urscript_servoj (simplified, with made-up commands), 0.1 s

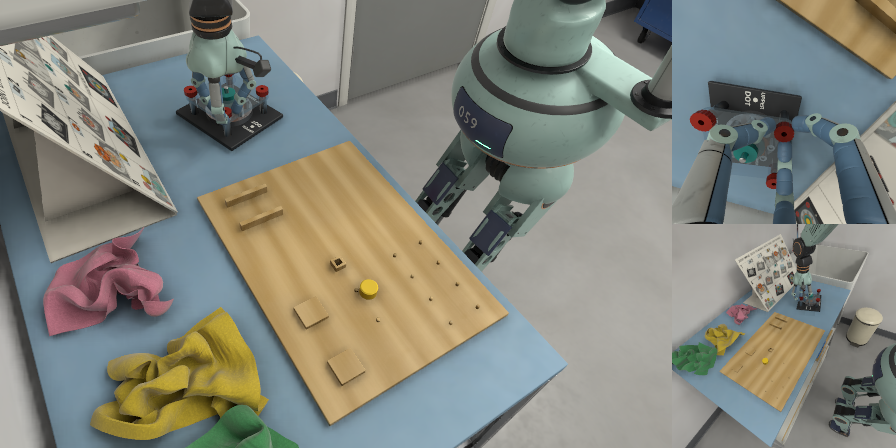R joints 21 41 89 4 44 -21, 509 -199 67, 0 0 -100, 100 -3 0, 24, tips 0 -19 146, 19 8 146, -17 11 146. Torso joints 289. Base. Camera 739 479 606, -38 -52 -77, -85 53 6
servoj([0.3611, 0.7123, 1.5505, 0.0625, 0.7694, -0.3698])
rq_move(212)
set_thumb([0.000, -0.019, 0.146])
set_index([0.019, 0.008, 0.146])
set_middle([-0.017, 0.011, 0.146])
set_torso([0.289])
set_base([0.000, 0.000, 0.0000])

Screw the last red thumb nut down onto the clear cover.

servoj([0.3613, 0.7122, 1.5505, 0.0631, 0.7694, -0.3683])
rq_move(192)
set_thumb([0.000, -0.025, 0.146])
set_index([0.022, 0.013, 0.146])
set_middle([-0.021, 0.013, 0.146])
set_base([0.000, 0.000, -0.0004])
